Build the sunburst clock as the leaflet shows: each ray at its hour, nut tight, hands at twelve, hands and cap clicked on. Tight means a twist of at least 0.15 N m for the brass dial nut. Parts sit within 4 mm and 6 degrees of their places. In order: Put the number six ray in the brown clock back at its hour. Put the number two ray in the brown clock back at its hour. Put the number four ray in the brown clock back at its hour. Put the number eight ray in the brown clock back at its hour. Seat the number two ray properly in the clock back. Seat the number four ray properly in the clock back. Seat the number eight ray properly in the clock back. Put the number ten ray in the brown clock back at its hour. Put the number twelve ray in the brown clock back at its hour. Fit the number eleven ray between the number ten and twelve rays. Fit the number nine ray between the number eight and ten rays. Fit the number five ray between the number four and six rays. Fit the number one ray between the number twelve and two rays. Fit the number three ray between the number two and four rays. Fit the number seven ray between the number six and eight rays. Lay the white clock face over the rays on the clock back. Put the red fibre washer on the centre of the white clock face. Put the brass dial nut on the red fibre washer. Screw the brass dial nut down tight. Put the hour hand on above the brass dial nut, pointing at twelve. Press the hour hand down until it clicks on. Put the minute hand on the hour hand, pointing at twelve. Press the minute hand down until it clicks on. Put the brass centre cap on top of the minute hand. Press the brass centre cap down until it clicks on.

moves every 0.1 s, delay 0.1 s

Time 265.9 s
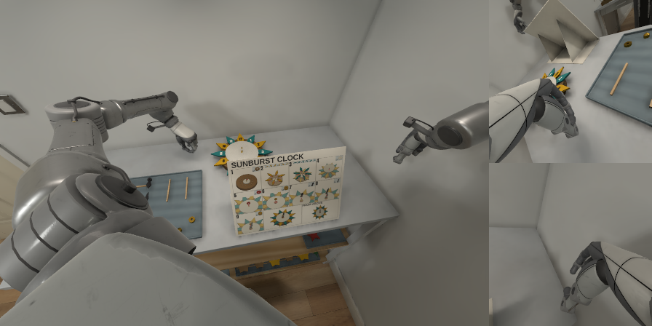C548 R629606357489599509565500576017t516528622i518574624m507547580r489544572e640538249 L434652408500600500406500534000t519455622i520443624m507453574r489456566e397565343 E535548

L518490500
L532484502i500502498
L544481504
L552481505
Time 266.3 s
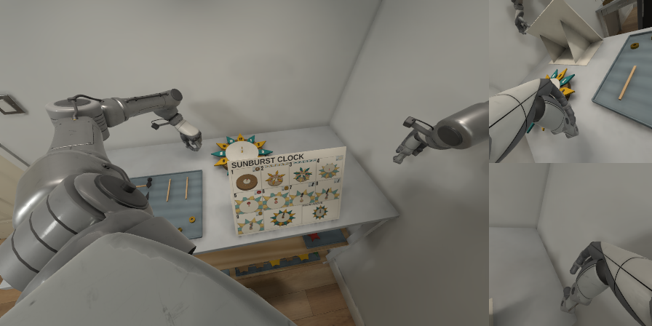C548 R630606357489599509565500576017t516528622i518574624m507547580r489544572e640538249 L441649409500600500406500534000t519455622i520443624m507453574r489456566e398564344 E535548

L555483505t500499499i500502499
L556487505e525504515
L557491505e530506517
L558492505
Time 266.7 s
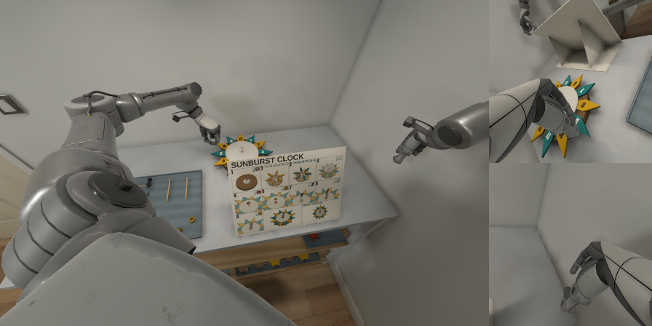C548 R629606357489599509565500576017t516528622i518574624m507547580r489544572e640538249 L465642412500600500406500534000t519456622i520442623m507453574r489456566e406564350 E535548

L558494505t500498500
L553501504
L545508503
L528512501
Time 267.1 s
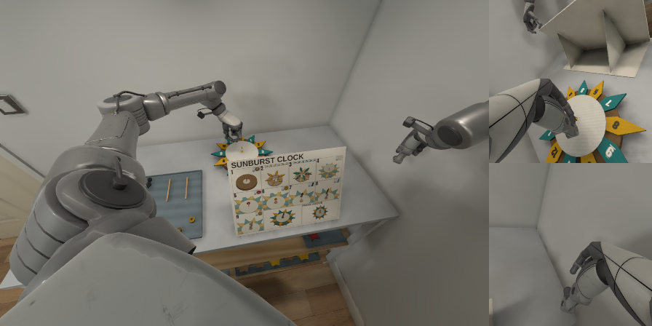C548 R629606357489599509565500576017t516528622i518574624m507547580r489544572e640538249 L489641415500600499406500534000t519456622i520442623m507453574r489456566e420569357 E535548

L512513500
L503509499
hold
hold
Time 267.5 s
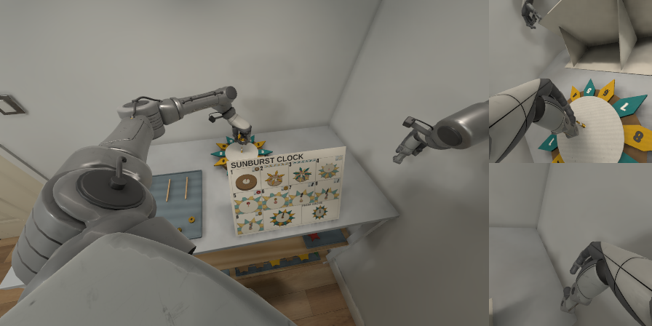C548 R629606357489599509565500576017t516528622i518574624m507547580r489544572e640538249 L497647416500600499406500534000t519456622i520442623m507453574r489456566e427573358 E535548

hold
L500490498
L500479498t500504500i500496500m500500501r500500501
L500465498t498514501i499487501m500501503r500501504e496482503
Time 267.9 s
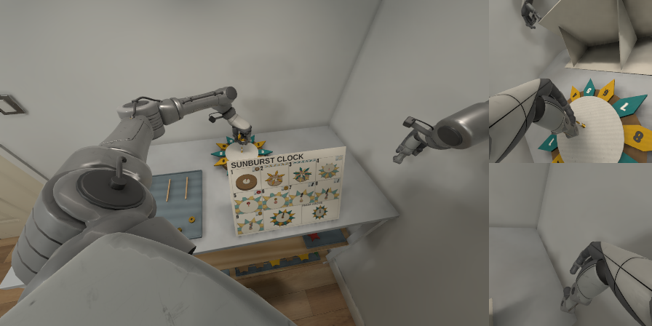C548 R629606357489599509565500576017t516528622i518574624m507547580r489544572e640538249 L497645416500600500406500534000t519456622i520442623m507453574r489456566e426572358 E535548

L500456498t497519500i498481500m499500506r500501505e495477503
L500449498t498516500i498485500r500501504e496477503
L500447498r500500502e497476503
L500450498m500500501
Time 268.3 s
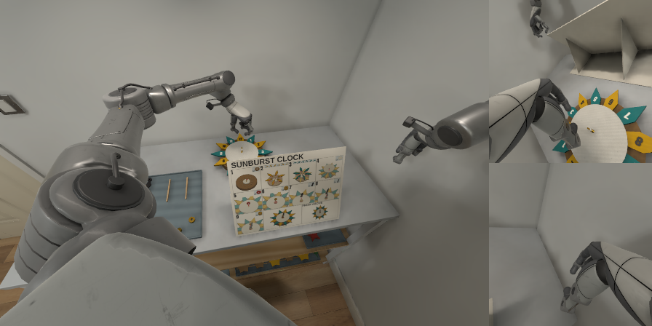C548 R629606357489599509565500576017t516528622i518574624m507547580r489544572e640538249 L497628416500600500406500534018t516473622i518425624m506453579r489457570e422563359 E535548

L500456499
L501466499t500499500i500501500
L501477498t500499500
L500489498
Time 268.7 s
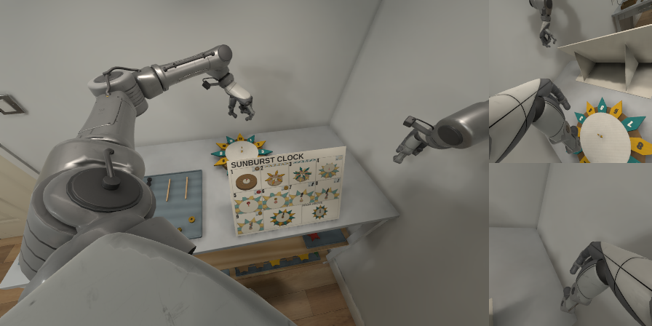C548 R629606357489599509565500576017t516528622i518574624m507547580r489544572e640538249 L497609416500600500406500534022t515476622i517423624m506453580r489457571e420554359 E535548

hold
hold
hold
hold
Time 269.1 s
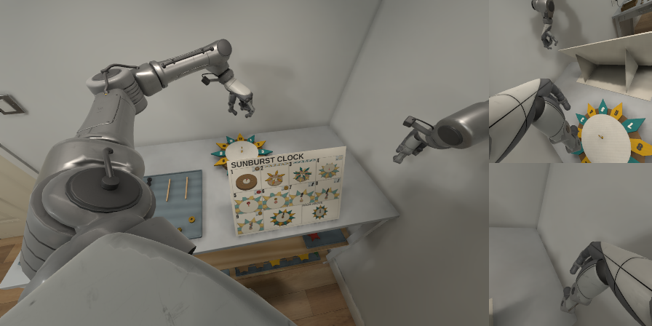C548 R629606357489599509565500576017t516528622i518574624m507547580r489544572e640538249 L497606416500600500406500534021t515475622i517423624m506453580r489457571e420553359 E535548

L501499497
L501501496
L501504495500502499500e505510501
L501508493500503498500e504517500
L501511491500503497500e501520498
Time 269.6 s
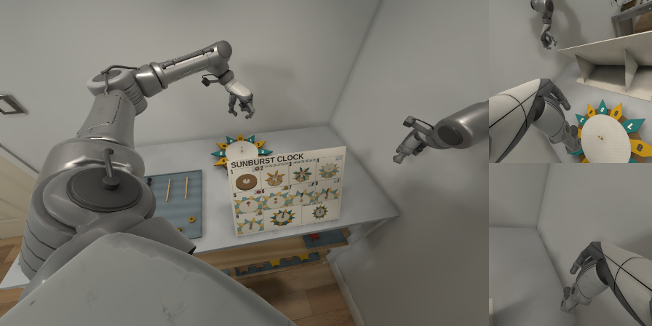C548 R629606357489599509565500576017t516528622i518574624m507547580r489544572e640538249 L497608415501600500406501535021t515475622i517423624m506453580r489457571e420555359 E535548

L499513489499503497500e501524497
L497515488499503497500e500528495
L494518488499503496500e499534492
L490520488500502495500e496539488
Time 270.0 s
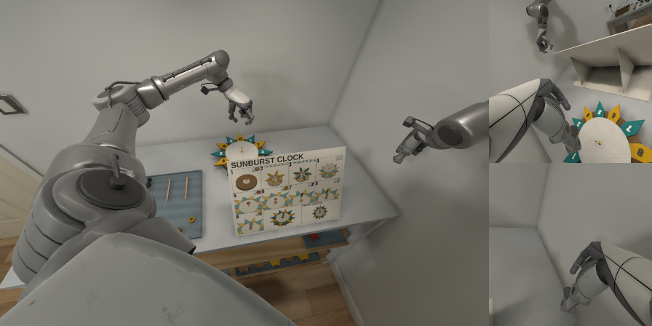C548 R629606357489599509565500576017t516528622i518574624m507547580r489544572e640538249 L497614411505600499408505539021t515475622i517423624m506453580r489457571e418564357 E535548

L484522487500501494500e493540485
L477523487500500494500e490540480
L470524487500498495500e488541476
L460526487501496496500e485542470
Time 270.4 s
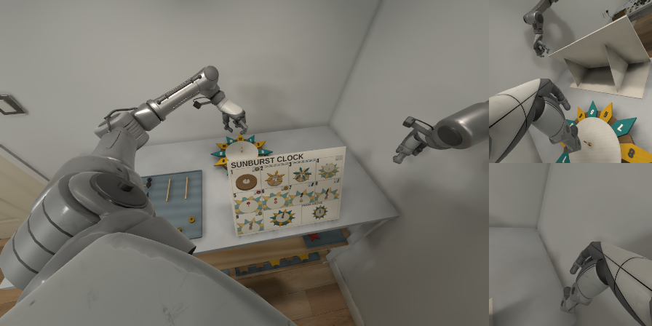C548 R629606357489599509565500576017t516528622i518574624m507547580r489544572e640538249 L491624406514599499410513541021t515475622i517423624m506453580r489457571e413581349 E535548

L450526487501494496500e482541464
L439527485501492497500e480538459
L428527482502490499500e478535454
L417527477502488501500e476531448
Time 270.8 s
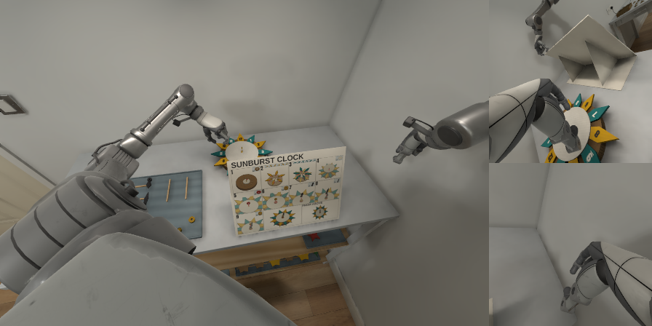C548 R629606357489599509565500576017t516528622i518574624m507547580r489544572e640538249 L469635401521598502407519533021t515475622i517423624m506453580r489457571e403599332 E535548

L408524471502486503500e475525444
L400521464501485506500e474518440
L394516455501484508500e474512438
L390510446501483510500e475506435
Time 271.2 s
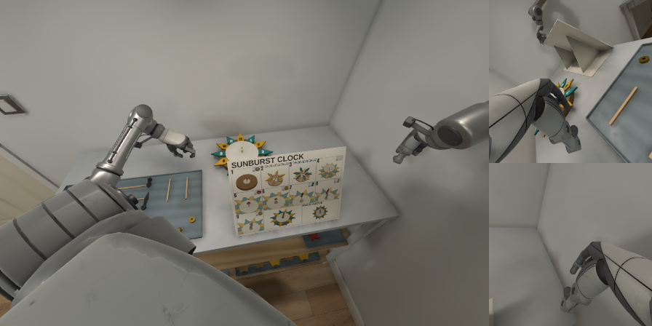C548 R629606357489599509565500576017t516528622i518574624m507547580r489544572e640538249 L429646390517598509402515513021t515475622i517423624m506453580r489457571e392610306 E535548

L393504438499483511500e477499436
L409500433496484508500
L430498432494486503500
L446495434494488500500e483482447
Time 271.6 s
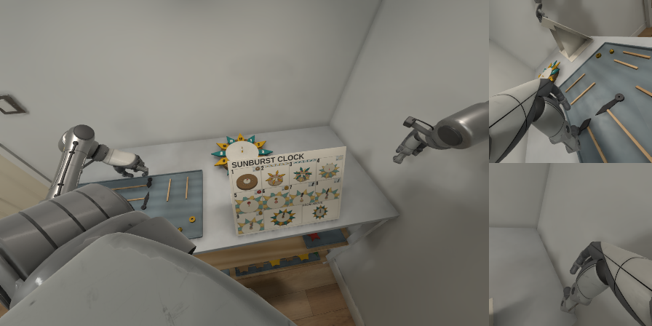C548 R630606358489599509565500576017t516528622i518574624m507547580r489544572e640538250 L384649364502599511401503487021t515475622i517423624m506453580r489457571e381610277 E535548

L454491439494489499500e485478451
L459487444495490500500e487477457
L465484449496491500500e490479462
L470483456497492500500e493480468
